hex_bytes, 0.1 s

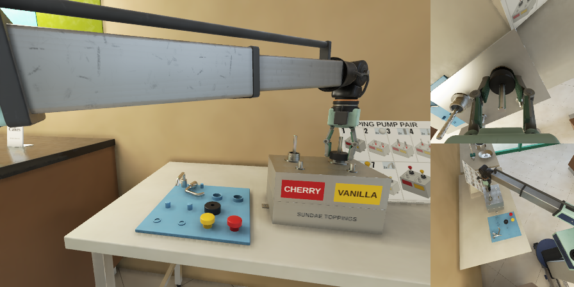R 376 142 589, 0 100 0, 75 0 -66, 48. Base. Camera 1100, 0 19 98, 100 -1 0

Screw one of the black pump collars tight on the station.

800800800800800800657800800800
